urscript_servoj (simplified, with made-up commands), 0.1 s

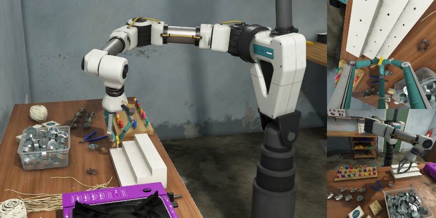R joints 103 32 -102 87 -94 99 -120, 563 -179 75, -6 -34 -94, 99 -11 -3, 4, tips 0 -14 199, 5 2 199, -4 4 199. Torso joints 253. Base. Camera 894 1190 647, -33 -89 -31, -94 35 0
servoj([1.7891, 0.5595, -1.7863, 1.5200, -1.6401, 1.7318, -2.0871])
rq_move(249)
set_thumb([0.000, -0.014, 0.199])
set_index([0.005, 0.002, 0.199])
set_middle([-0.004, 0.004, 0.199])
set_torso([0.253])
set_base([0.000, 0.000, 0.0000])

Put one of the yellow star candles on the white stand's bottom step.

servoj([1.7878, 0.5583, -1.7873, 1.5214, -1.6444, 1.7292, -2.0740])
rq_move(255)
set_thumb([0.000, -0.002, 0.195])
set_index([-0.005, -0.007, 0.194])
set_middle([0.007, -0.004, 0.194])
